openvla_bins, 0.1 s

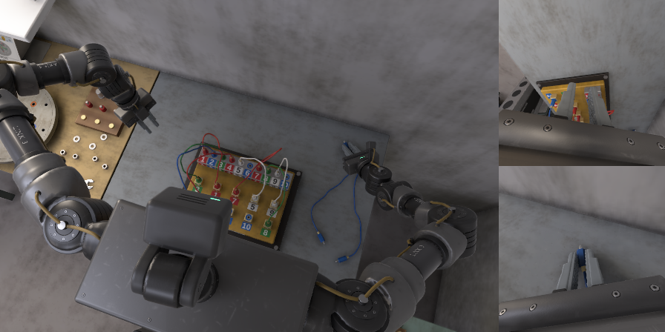R 350 -67 1286, -23 -54 81, 95 -32 6, 13. L -311 -126 1146, 27 48 83, 68 -70 19, 21. Base. Camera 1238, -4 -30 -95

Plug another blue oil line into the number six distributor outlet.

127 126 121 125 129 129 0 128 128 128 128 128 128 49 128 128 128
